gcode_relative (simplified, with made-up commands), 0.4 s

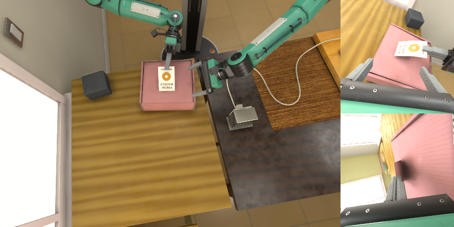R 603 -104 1041, 90 -11 -41, -42 -4 -91, 0. L 680 18 1061, 6 -79 -61, -95 -23 20, 110. Base. Camera 1067 -4 1782, -31 -8 -95, -10 99 -5

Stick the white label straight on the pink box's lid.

T1 G91 G1 X-14.3 Y-1.6 Z-30.9 A0.0 B0.0 C0.0 S0.1
